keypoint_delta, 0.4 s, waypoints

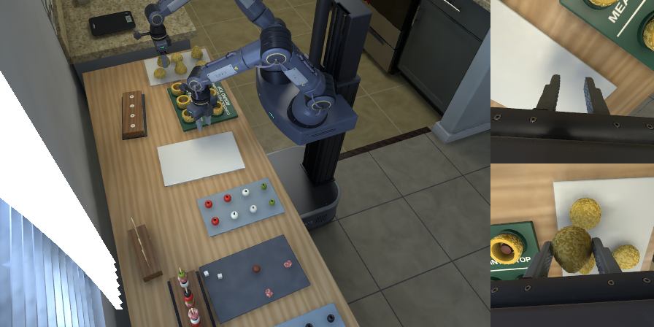R -368 1087 1465, 0 100 0, -35 0 94, 54. L -163 1096 1077, -1 100 0, 67 0 74, 33. Base. Camera 1191, 0 78 63, 100 0 0

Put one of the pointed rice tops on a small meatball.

R555491410498500504501500496 L571498370505499496500499501 B500500500
